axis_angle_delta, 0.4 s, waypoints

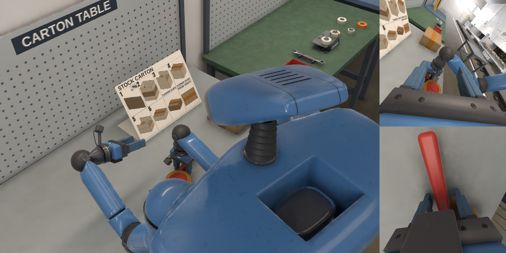R 569 -149 17, 0 0 -100, -93 -38 0, 50. L 589 42 298, 5 -97 -24, -90 -15 41, 66. Base. Camera -383 501 1348, 59 -43 -68, -61 -79 -2

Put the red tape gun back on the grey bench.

right position: -0.5 0.4 9.4; rotation: 0.15 -0.99 0.00 16.2
left position: 0.0 0.0 0.0
base: 0.0 0.0 0.0
